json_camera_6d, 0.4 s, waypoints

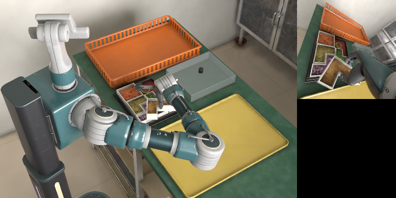R 51 10 1712, 1 70 72, 0 -72 70, 38, tips 15 21 124, 23 74 125, 5 74 125, -10 43 56, -22 42 51. Base. Camera 1338, -2 -70 -72
{"arm": {"position": [0.051, 0.010, 1.712], "rotation": [-1.000, 0.007, 0.001, -0.004, -0.716, 0.698], "gripper": 0.038, "thumb": [0.015, 0.021, 0.124], "index": [0.023, 0.074, 0.125], "middle": [0.005, 0.074, 0.125], "ring": [-0.010, 0.043, 0.056], "little": [-0.022, 0.042, 0.051]}, "base": [0.000, 0.000, 0.000]}

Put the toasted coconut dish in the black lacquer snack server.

{"arm": {"position": [0.039, -0.042, 1.762], "rotation": [-0.904, -0.296, 0.310, 0.428, -0.655, 0.623], "gripper": 0.023, "thumb": [0.017, 0.058, 0.111], "index": [0.021, 0.054, 0.120], "middle": [0.005, 0.055, 0.118], "ring": [-0.010, 0.042, 0.056], "little": [-0.022, 0.042, 0.051]}, "base": [0.000, 0.000, 0.000]}
